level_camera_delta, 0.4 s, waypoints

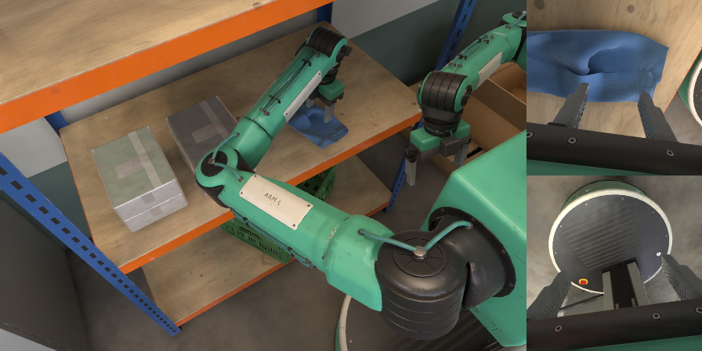R 342 724 511, 14 97 -21, 95 -7 31, 110. L 96 732 734, -3 100 6, 60 7 -80, 60. Camera 1412, -6 81 58, 100 7 0

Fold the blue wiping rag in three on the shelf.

R500500500500500500500 L447527532493496496496
